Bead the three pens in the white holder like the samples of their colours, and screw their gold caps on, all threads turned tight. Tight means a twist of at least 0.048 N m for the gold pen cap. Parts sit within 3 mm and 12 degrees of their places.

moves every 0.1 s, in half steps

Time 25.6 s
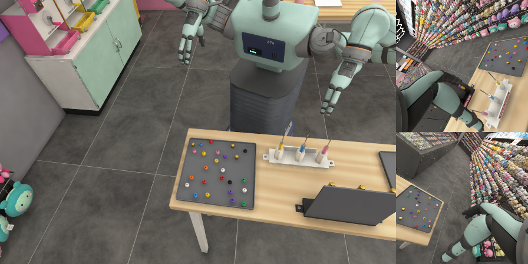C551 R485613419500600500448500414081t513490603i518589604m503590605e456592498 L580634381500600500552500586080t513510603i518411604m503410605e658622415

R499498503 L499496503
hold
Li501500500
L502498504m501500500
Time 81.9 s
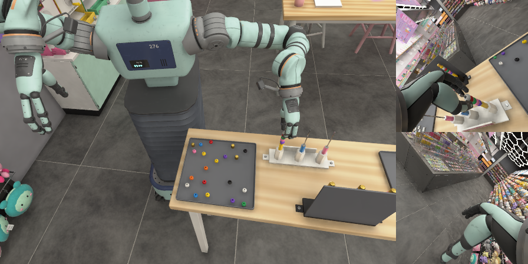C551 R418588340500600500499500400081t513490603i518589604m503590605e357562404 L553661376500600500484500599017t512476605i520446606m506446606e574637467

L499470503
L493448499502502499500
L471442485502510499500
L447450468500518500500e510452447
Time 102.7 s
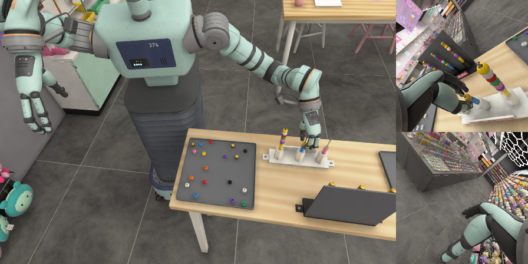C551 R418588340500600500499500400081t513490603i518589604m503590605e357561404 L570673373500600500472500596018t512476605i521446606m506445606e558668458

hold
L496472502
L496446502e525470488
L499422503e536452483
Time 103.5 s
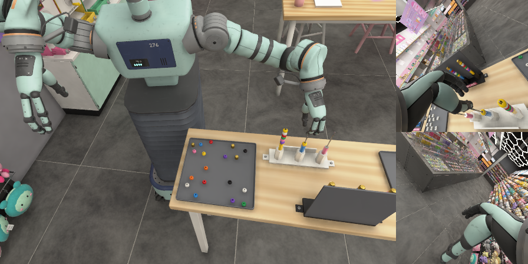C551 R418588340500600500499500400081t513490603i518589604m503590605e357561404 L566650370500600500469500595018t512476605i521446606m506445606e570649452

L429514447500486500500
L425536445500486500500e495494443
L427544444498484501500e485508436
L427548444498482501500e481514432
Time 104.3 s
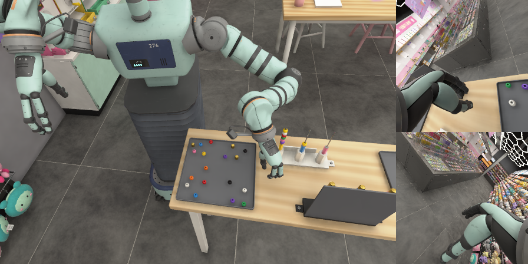C551 R418588340500600500499500400081t513490603i518589604m503590605e357561404 L534670345501600500445500583018t512476605i521446606m506445606e562651424

L429554447498484501500
L433556452498486501500
L438556458498490501500i499500499
L455548470498494501500
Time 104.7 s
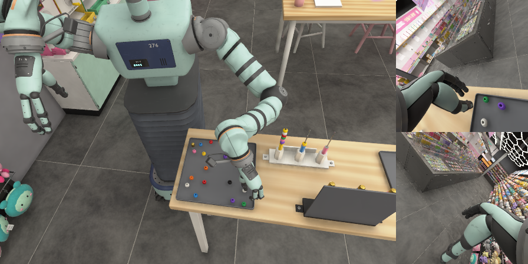C551 R418588340500600500499500400081t513490603i518589604m503590605e357561404 L521683335500600500437500577018t512476605i520446605m506445606e550658412

L472536482498496501500
L486518493
L494504501
hold
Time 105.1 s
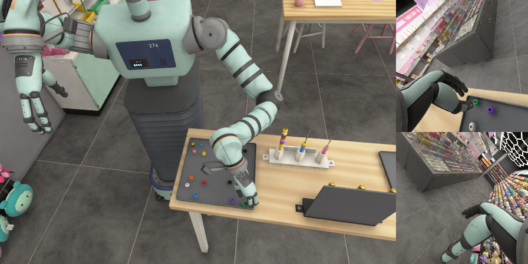C551 R418588340500600500499500400081t513490603i518589604m503590605e357561404 L518687333500600500436500577018t512476605i520446605m506445606e546661410

hold
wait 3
L502496504
hold
hold
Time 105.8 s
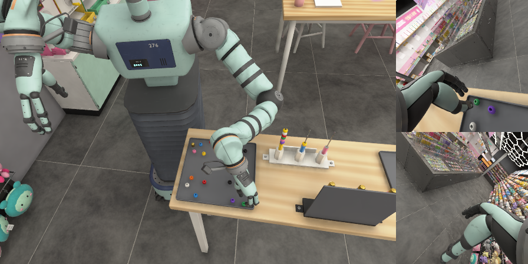C551 R418588340500600500499500400081t513490603i518589604m503590605e356561404 L518687333500600500436500577018t512476605i520446605m506445606e546661410

hold
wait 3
L503514507
L506530513
L505530511
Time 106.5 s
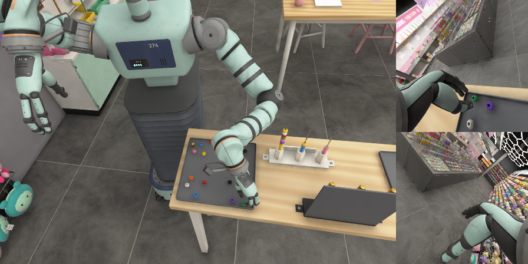C551 R418588340500600500499500400081t513490603i518589604m503590605e356561404 L519691334500600500436500577018t512476605i520446605m506445606e547662412

L501524506
L498514501
L498506501
L495500504
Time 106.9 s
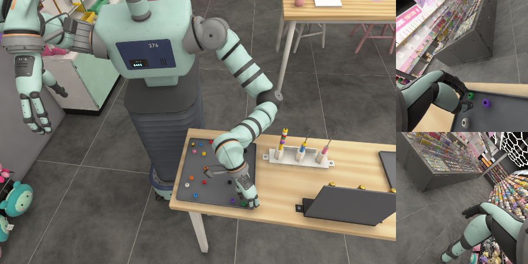C551 R418588340500600500499500400081t513490603i518589604m503590605e357561404 L519695334500600500436500577018t512476605i520446605m506445606e547663414

L494498507
L494498510
L494498510
L494500507
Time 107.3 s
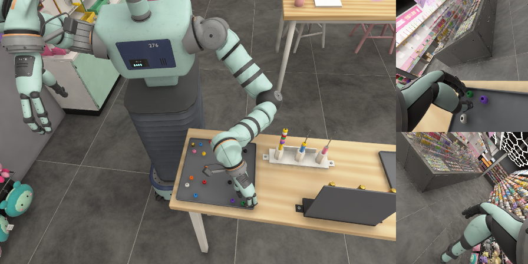C551 R418588340500600500499500400081t513490603i518589604m503590605e357561404 L518695336500600500436500577018t512476605i520446605m506445606e547664414

L494502507
L493502508
L493498508
L493496508
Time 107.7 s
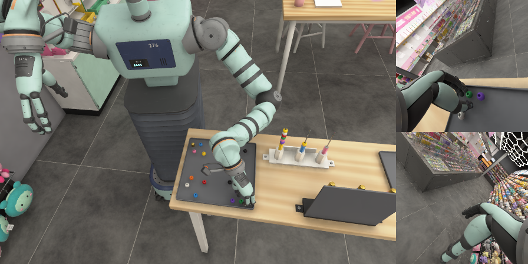C551 R418588340500600500499500400081t513490603i518589604m503590605e357561404 L517696337500600500436500577018t512476605i520446605m506445606e546665415

L494496507
L494496507
L493496508
L494496510
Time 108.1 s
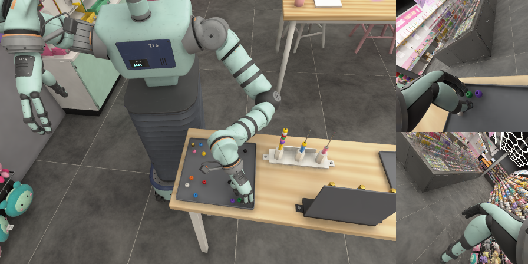C551 R418588340500600500499500400081t513490603i518589604m503590605e357561404 L516696338500600500436500577018t512476605i520446605m506445606e546665415

L495496509
L499494503
L502492499
L502478499
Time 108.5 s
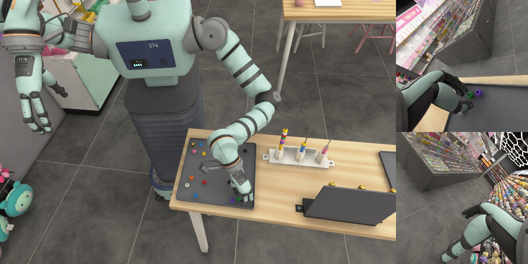C551 R418588340500600500499500400081t513490603i518589604m503590605e357561404 L516695339500600500436500577018t512476605i520446605m506445606e546666416

L498466501
L492460497
L488460494
L492474497
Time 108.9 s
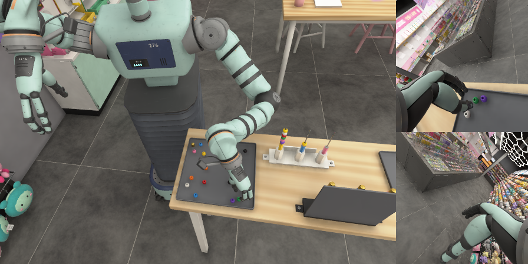C551 R418588340500600500499500400081t513490603i518589604m503590605e357561404 L515687338500600500436500577018t512476605i520446605m506445606e545664413

L496488500
hold
hold
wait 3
L501520502500494500500
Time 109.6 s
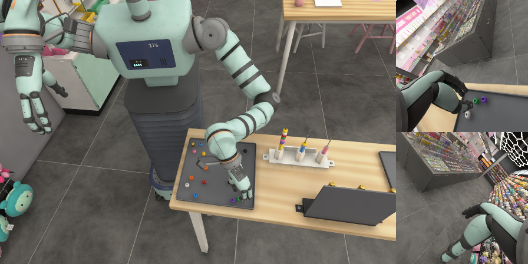C551 R418588340500600500499500400081t513490603i518589604m503590605e357561404 L514687337500600500436500577018t512476605i520446605m506445606e544664412

L503540501500490500500e495508503
L500540500500488500500e492508502
L500530500500490500500t501495499i500502500m499504499
L499518503500494500500t501493499i500504500m499506499
